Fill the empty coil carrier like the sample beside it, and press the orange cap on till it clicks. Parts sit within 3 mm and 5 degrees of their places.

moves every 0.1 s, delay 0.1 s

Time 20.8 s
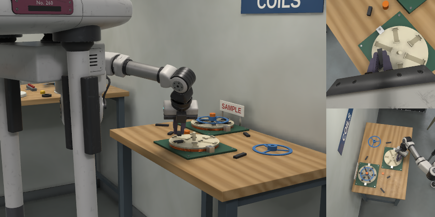C511 R517597626497585553600500505012e439536632

R524503477500504500500
R517504484500504500500
R508505492
R503505497
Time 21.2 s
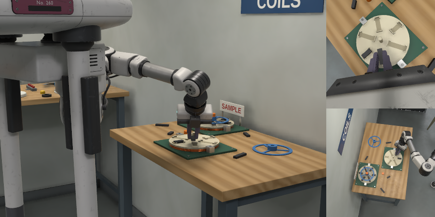C511 R526599618500584554600500500012e450536632

hold
R500501500
hold
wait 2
R501502499
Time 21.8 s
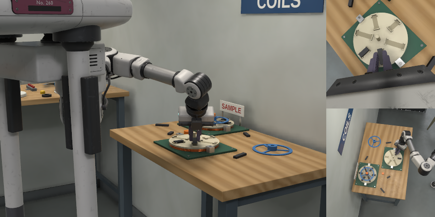C511 R527600617500585553600500500012e450537633

R501503498
R501505498500500499500
R500506499
R500506500
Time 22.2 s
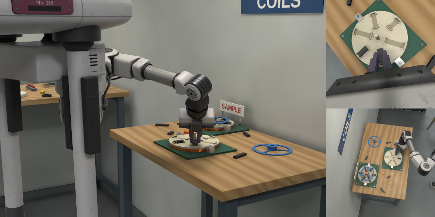C511 R527602617501585553600500500012e451538633

R500504500
R500502500
R500501500
hold
hold
R500501500500500500515
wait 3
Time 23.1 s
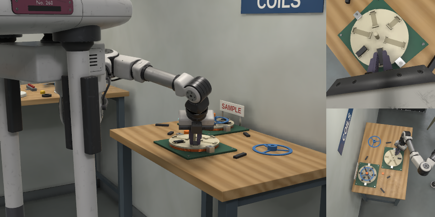C511 R527603617501585553600499500012e451538633

hold
hold
hold
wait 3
R501493502
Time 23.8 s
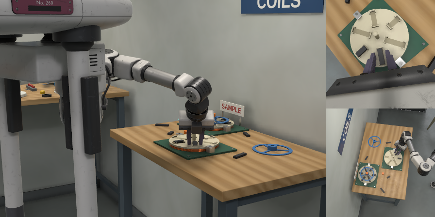C511 R527603617501585553600499500027e451538633

R504486505500500500508
R512483513500499500500
R521484523500498500500
R530486531501497500500
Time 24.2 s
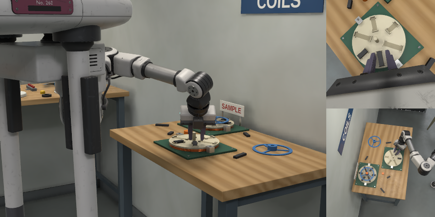C511 R530597621500585553600500501027e452536632

R534489535501497500500
R536493536501498500500
R536496537501498500500
R536499538502497500500
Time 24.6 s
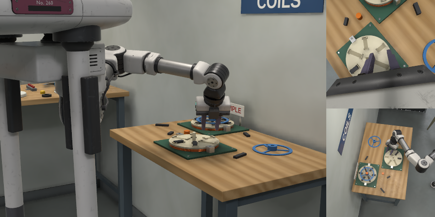C511 R544593635497584554600500505035e462536631

R536502538502497500500
R536505538502497500500
R536507537501498499500
R536510537501498499500
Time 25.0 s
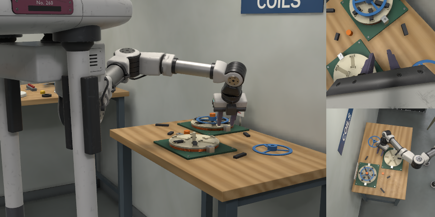C511 R559594651494583555600500509035e475539628

R535512537502498500500
R533514533502498500500
R530514530502498499500
R523513523501498499500
